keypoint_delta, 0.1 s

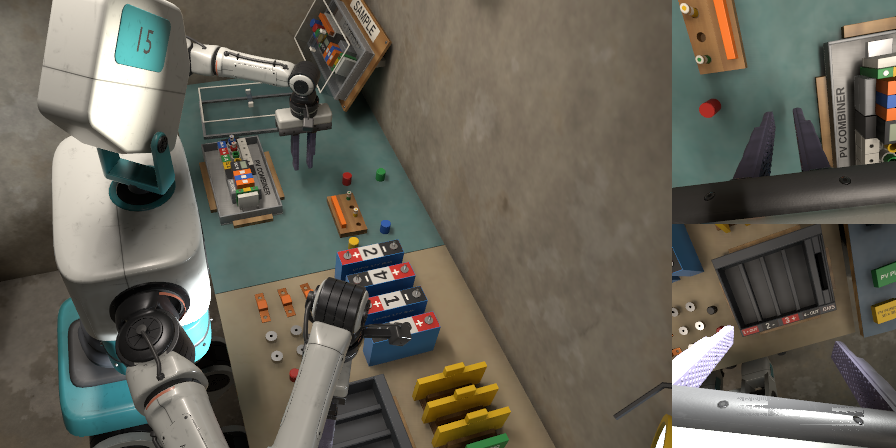R 43 919 451, 0 100 0, -13 0 -99, 128. L -24 1101 1186, 0 100 0, -96 0 -28, 24. Base. Camera 1187, 4 75 66, 100 -6 0

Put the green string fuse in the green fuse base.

R500500500500500500500501500 L546506479501500500501500500 B500500500
